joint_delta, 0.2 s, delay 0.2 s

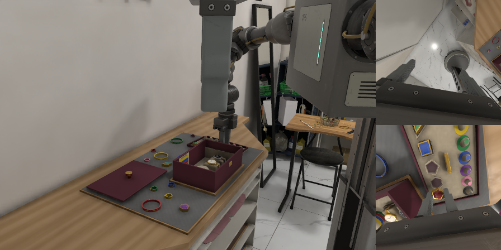R joints 69 65 -114 124 -56 -31 -1, 293 -393 60, 0 0 -100, -61 -79 0, 27. L joints -9 136 8 108 -68 41 124, 395 511 493, 0 0 -100, 0 -100 0, 110. Torso joints 876. Base. Camera 408 815 552, 3 -95 -32, -100 -4 2

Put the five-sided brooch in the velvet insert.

R516505519395514580385473 L500500500501500499501500 B500500500
